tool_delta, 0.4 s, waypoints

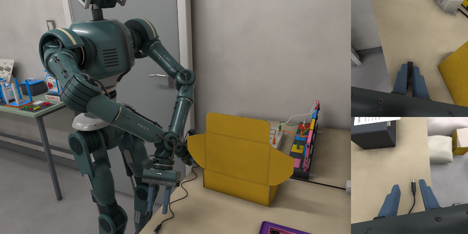R -89 596 720, -17 84 -51, -95 0 31, 38. L 91 660 1093, 63 64 44, 56 1 -83, 10. Base. Camera 676, -2 38 93, 100 6 0

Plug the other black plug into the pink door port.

R486500512500515500500 L511486504507482484490
